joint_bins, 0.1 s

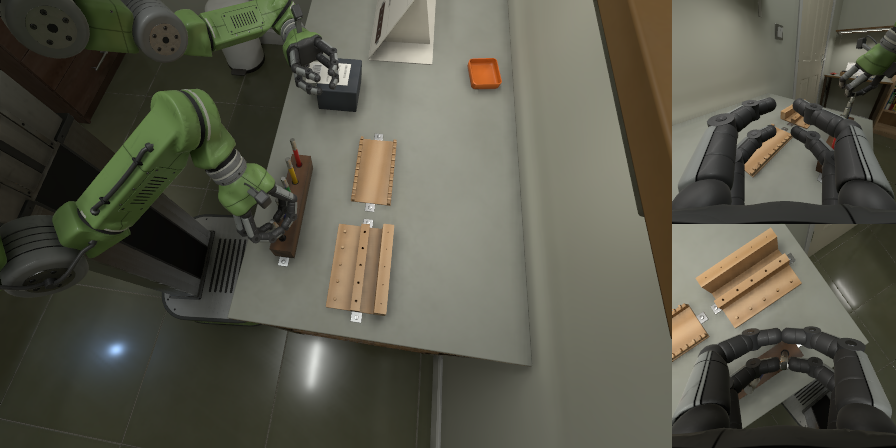R joints -38 -31 52 93 102 132 -72, 413 -87 150, 38 -30 -87, -62 -78 0, 0, tips 18 -8 130, 18 5 130, -18 12 131, -18 -12 131. L joints 45 -15 57 33 135 -132 34, 477 251 190, 49 -87 0, -87 -49 0, 18, tips 18 17 147, 18 -17 147, -18 -17 147, -18 17 146. Torso joints 778. Base. Camera 561 -295 716, -7 37 -93, 100 6 -5

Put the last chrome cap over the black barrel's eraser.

128 128 128 128 128 128 128 0 128 125 128 128 132 129 128 130 128 128 127 128 128 128 128 128 128 128 128 35 128 128 128 128 128 128 128 128 128 128 128 128 128 128 128 128
